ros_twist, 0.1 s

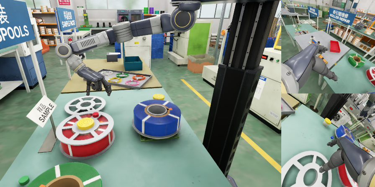R 410 -432 88, -5 5 -100, -66 74 7, 91, tips 15 -7 124, 23 97 127, 7 101 125, -10 40 66, -22 39 59. L 390 305 352, 39 -61 -69, -86 -50 -4, 96, tips 15 12 123, 21 -106 124, 4 -106 125, -13 -107 122, -28 -104 102. Base. Camera 746 247 428, -61 -67 -43, -74 67 0

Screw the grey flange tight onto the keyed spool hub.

right_twist: {linear: {x: 0.008, y: -0.039, z: -0.104}, angular: {x: -0.01, y: -0.04, z: 0.14}}
right_gripper: {position: 0.091}
right_thumb: {thumb_x: 0.000, thumb_y: 0.000, thumb_z: 0.000}
right_index: {index_x: 0.000, index_y: 0.000, index_z: 0.000}
right_middle: {middle_x: 0.000, middle_y: 0.000, middle_z: 0.000}
right_ring: {ring_x: 0.000, ring_y: 0.000, ring_z: 0.000}
right_little: {little_x: 0.000, little_y: 0.000, little_z: 0.000}
left_twist: {linear: {x: 0.000, y: 0.000, z: 0.000}, angular: {x: 0.00, y: 0.00, z: 0.00}}
left_gripper: {position: 0.096}
left_thumb: {thumb_x: 0.000, thumb_y: 0.000, thumb_z: 0.000}
left_index: {index_x: 0.000, index_y: 0.000, index_z: 0.000}
left_middle: {middle_x: 0.000, middle_y: 0.000, middle_z: 0.000}
left_ring: {ring_x: 0.000, ring_y: 0.000, ring_z: 0.000}
left_little: {little_x: 0.000, little_y: 0.000, little_z: 0.000}
cmd_vel: {linear: {x: 0.000, y: 0.000}, angular: {z: 0.00}}
